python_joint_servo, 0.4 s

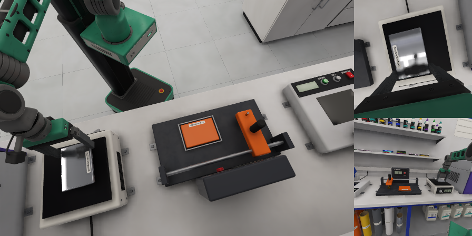R joints 65 31 12 60 -10 69 -11, 349 -551 162, 12 -11 -99, -69 -72 -1, 100. Torso joints 532. Camera 703 -459 696, -20 30 -93, 86 50 -2
arm.servo_j([1.136, 0.539, 0.211, 1.039, -0.176, 1.198, -0.200])
arm.gripper.move(0.100)
torso.move(0.532)

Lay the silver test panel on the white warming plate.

arm.servo_j([1.161, 0.685, 0.186, 0.915, -0.173, 1.190, -0.211])
arm.gripper.move(0.086)
